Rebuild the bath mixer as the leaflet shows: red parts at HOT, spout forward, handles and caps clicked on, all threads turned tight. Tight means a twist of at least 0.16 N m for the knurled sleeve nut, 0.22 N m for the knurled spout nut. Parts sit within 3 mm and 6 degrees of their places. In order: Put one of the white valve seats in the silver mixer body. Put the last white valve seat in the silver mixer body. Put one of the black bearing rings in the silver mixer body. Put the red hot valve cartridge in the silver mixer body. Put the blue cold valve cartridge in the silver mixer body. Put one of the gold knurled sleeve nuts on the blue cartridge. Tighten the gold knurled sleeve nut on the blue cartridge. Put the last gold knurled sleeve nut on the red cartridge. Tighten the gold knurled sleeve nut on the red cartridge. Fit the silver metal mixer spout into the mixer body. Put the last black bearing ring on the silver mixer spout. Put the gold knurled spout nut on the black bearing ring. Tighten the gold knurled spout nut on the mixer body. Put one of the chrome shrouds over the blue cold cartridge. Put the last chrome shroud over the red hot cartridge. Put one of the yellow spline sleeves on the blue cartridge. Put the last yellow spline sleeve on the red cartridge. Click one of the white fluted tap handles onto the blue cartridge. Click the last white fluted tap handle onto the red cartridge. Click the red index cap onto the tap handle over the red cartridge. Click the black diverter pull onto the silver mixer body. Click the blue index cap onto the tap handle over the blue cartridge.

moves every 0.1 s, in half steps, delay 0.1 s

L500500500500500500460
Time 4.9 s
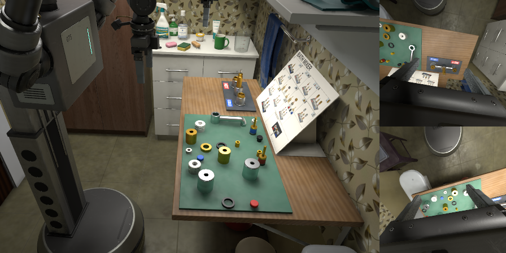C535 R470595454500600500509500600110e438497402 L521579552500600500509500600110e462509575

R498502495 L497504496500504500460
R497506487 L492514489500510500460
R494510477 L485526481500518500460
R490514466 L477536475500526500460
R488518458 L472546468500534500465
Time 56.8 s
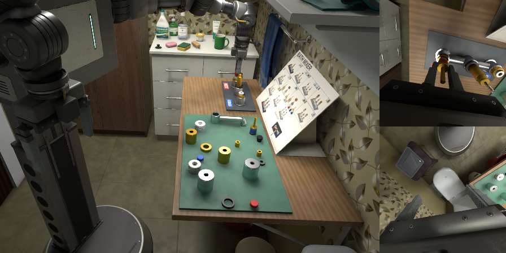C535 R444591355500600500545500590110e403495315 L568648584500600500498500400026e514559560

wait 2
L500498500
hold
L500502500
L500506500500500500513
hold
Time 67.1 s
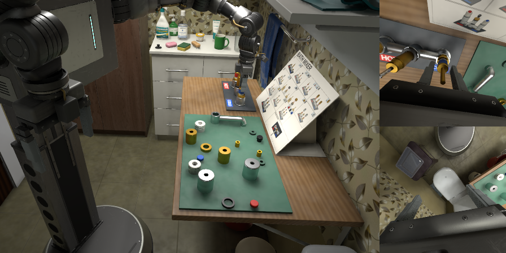C535 R444591355500600500545500590110e403495315 L568649539500600499498499400039e516554558

L489466495500498500500
L474456489500494500500
L455458482500490500500
L439470469500482500500
L428484457500474500500
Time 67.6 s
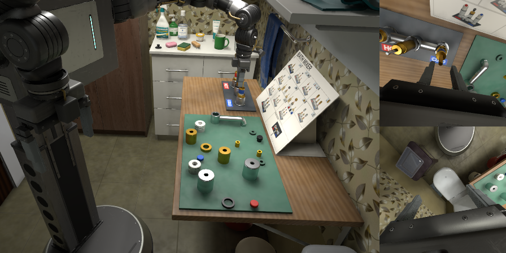C535 R444591355500600500545500590110e403495315 L562641536501600499503499400039e512551563

L418498441502468501500e485498517
L415508428501464503517e496498507
L419514416499462502500e509498491
L423518409499462502500
L428520403499462502500
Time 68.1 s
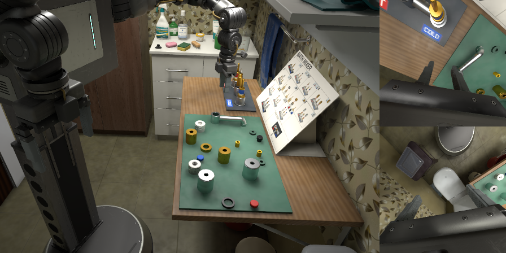C535 R444591355500600500545500590110e403495315 L542642520501600500531500405050e509551566

L434520399499462502500
L440520398499460502500
L443520395499460502500
L445520396500460500500e552510405
L448520395500462500500e555510396
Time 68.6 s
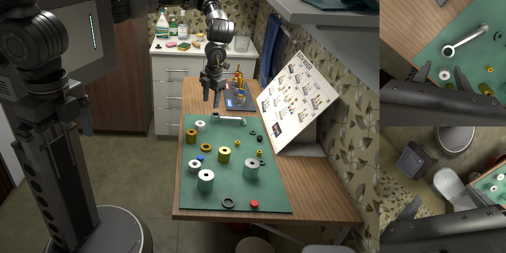C535 R444591355500600500545500590110e403495315 L527647495500600500560500420056e520553552

L447520397499462502500e548510388
L445520400499462502500e540516386
L447518415498466499500
L453516429498472499500
L462512447500478500500
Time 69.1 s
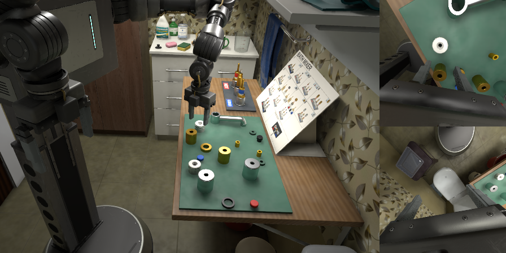C535 R444591355500600500545500590110e403495315 L514651471501600500582500442056e531556525

L470508462499484502500
L480504477500490500500
L490502488500494500500
hold
hold
